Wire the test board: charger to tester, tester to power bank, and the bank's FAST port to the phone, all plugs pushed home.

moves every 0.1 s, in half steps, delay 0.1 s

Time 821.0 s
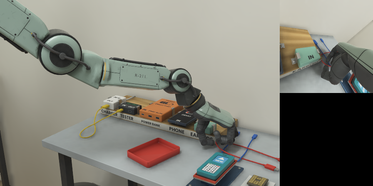C519 R556632512503600505600497500006t522539629i524575630m508552590r487548580e450545474

R500502500
hold
hold
hold
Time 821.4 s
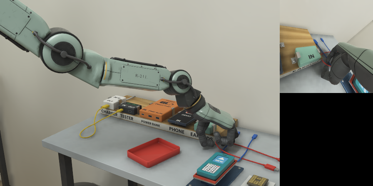C519 R556633512503600505600497500006t522539629i524575630m508552590r487548580e450544474

R500498500499502497500t500502500i500499500
Rt500505500i500496500
hold
Ri500495500
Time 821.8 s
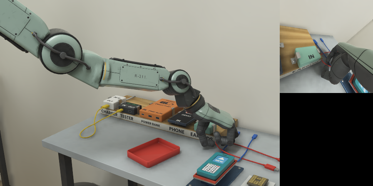C519 R556633512504600505600496499002t522542629i524573630m508552590r487548580e450545474

R498496499t500502500i501495500
R493490497t500503500i501495500
R487482495t500503500i501495500
R481478495499500502500t500504500i500495500
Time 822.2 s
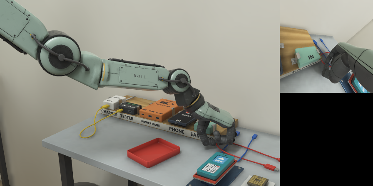C519 R555631511504600505600496499000t522545629i525567631m508552590r487548580e446549473

R475476497t500504500i500496500
R475476499499500502500t500504500
R479480498t500502499i500497499m500500499r500500499
R483484500497500501500t500502498m500500497r500500497
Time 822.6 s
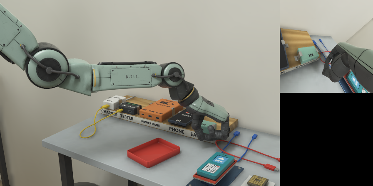C519 R550626510504600504600497499000t522548629i525564631m508552590r487548580e439555471

R487490499i501496498m500500496r500500496
R494492500499500502500m500500496r500500496
Rm500500497r500501497
Ri500498499m500500497r500501498
